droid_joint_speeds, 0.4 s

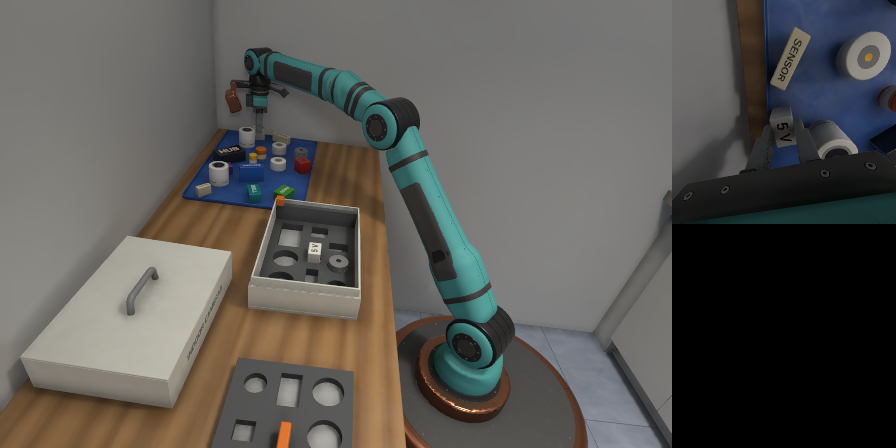R joints 29 38 54 0 87 -56, 899 -467 868, 0 0 -100, -45 89 0, 27. Base. Camera 322 850 1442, 16 -82 -55, -96 -26 12

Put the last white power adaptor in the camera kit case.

[0.00, 0.00, -0.05, 0.00, 0.06, 0.00, 0.81, 0.000, 0.000, 0.000]
